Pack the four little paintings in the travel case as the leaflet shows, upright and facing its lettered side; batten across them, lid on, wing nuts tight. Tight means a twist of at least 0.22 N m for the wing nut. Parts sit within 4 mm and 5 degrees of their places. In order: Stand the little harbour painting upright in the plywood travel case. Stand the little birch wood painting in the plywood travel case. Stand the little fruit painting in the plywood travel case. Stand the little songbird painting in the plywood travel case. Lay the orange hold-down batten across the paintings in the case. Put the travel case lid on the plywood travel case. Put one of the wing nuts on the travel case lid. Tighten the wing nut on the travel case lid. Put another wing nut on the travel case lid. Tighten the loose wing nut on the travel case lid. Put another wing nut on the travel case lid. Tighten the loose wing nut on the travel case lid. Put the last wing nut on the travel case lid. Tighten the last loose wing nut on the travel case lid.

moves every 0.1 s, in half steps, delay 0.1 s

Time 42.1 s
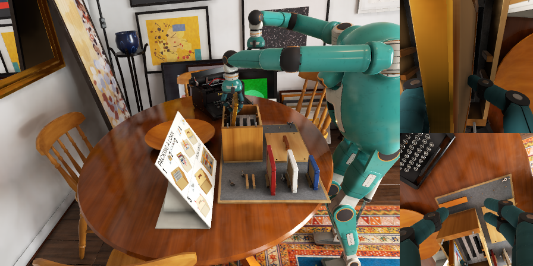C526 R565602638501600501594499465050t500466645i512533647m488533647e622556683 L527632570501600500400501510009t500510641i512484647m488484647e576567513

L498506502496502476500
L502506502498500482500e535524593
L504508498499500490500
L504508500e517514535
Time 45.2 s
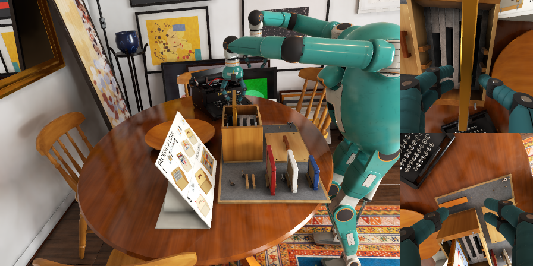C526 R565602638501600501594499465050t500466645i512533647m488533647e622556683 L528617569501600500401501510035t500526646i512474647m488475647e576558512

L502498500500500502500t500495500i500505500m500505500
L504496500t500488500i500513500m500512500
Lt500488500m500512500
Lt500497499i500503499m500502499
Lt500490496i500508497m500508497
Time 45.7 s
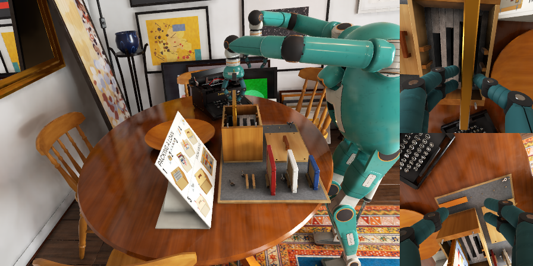C526 R565602638501600501594499465050t500466645i512533647m488533647e622556683 L529616569500600500401500510017t500517646i512484647m488483647e576557511

Lt500482492i500514495m500514495
Lt500477489i500519493m500519493
Lm500517493
L500498500
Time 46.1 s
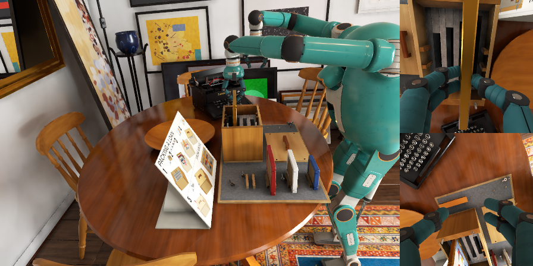C526 R565602638501600501594499465050t500466645i512533647m488533647e622556683 L529616569500600500401500510010t500514644i512486646m488486646e576557511

L498490500
L494482501
L484484503
L478492504
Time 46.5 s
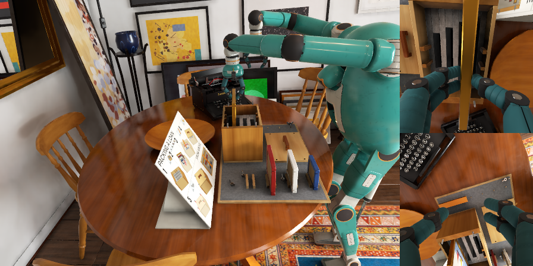C526 R565602638501600501594499465050t500466645i512533647m488533647e622556683 L528614569500600500401500510010t500514644i512486646m488486646e576556511

L476498504
L476500502
hold
L496500500
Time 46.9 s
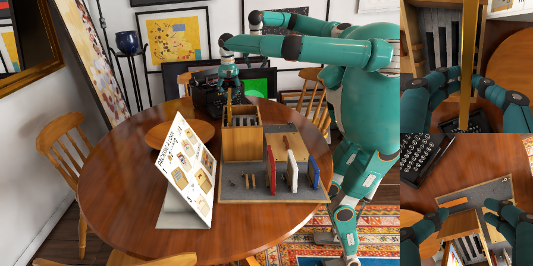C526 R565602638501600501594499465050t500466645i512533647m488533647e622556683 L523614570500600500401500510010t500514644i512486646m488486646e577558518

hold
hold
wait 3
L500502500500498498500
L498506500498498496500
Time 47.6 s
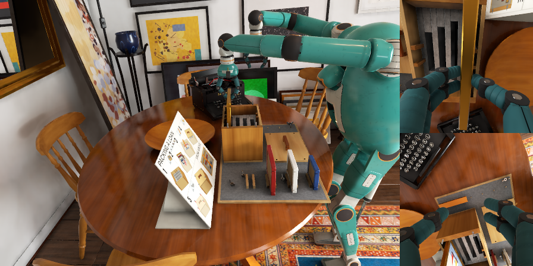C526 R565602638501600501594499465050t500466645i512533647m488533647e622556683 L523614570500600500401500510010t500514644i512486646m488486646e577558518

L498510500
L500508500500500498500
L500508500
L500508500
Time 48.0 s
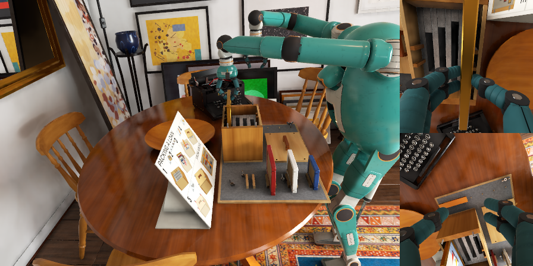C526 R565602638501600501594499465050t500466645i512533647m488533647e622556683 L523616570502600499400502509010t500514644i512486646m488486646e578559521

L500510500
L500510500
L500506500
hold
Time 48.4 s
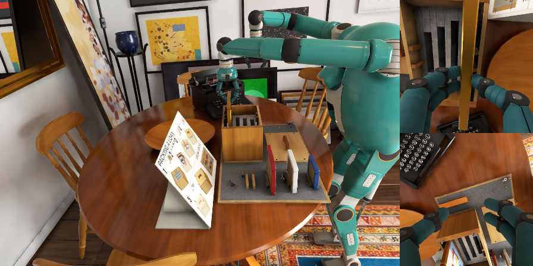C526 R565602638501600501594499465050t500466645i512533647m488533647e622556683 L523618570502600500400502509010t500514644i512486646m488486646e578561521

L502500500
hold
hold
L500522500
